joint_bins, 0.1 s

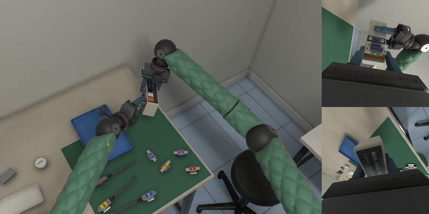R joints 70 36 -41 60 77 -102 60, 1002 -404 970, 5 38 -92, -67 -67 -32, 50. L joints 89 10 -94 71 -52 22 38, 950 -305 1010, 24 -90 -36, -8 -39 92, 59. Torso joints 591. Camera 386 155 2022, 40 -42 -82, -69 -72 3

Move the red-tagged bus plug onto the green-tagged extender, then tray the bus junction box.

128 128 128 128 128 128 128 92 125 129 130 129 131 124 131 113 128
